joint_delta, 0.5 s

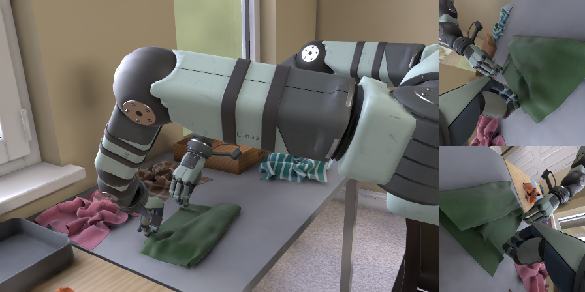R joints 98 7 29 53 -15 -41 -97, 614 -30 768, 23 7 -97, -17 98 3, 0, tips 11 42 101, 18 44 105, 3 45 104, -11 42 102. L joints 107 22 27 79 -8 -22 -96, 590 124 766, 23 1 -97, -17 99 -3, 0, tips 12 -40 102, 18 -49 106, 3 -45 105, -11 -42 102. Torso joints 646. Base. Camera 13 657 1223, 55 -77 -33, -82 -57 -4

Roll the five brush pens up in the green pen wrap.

R509506515517540525568511t500484502i500508501m500507501r500510500 Lt502496499i499508497m500501499r500500500 B500500500
